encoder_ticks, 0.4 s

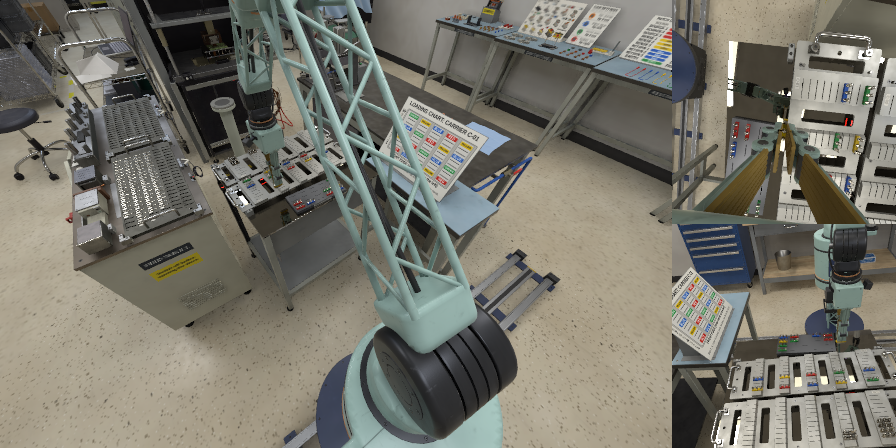R joints 5 47 97 -1 37 83, 841 -81 114, -2 -1 -100, 100 4 -2, 6. Torso joints 147. Camera 44 167 795, 53 -36 -77, -56 -83 0
2110,2585,3149,2038,2467,2992,6,147

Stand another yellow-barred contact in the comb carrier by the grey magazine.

2056,2625,3069,2044,2498,3027,0,147
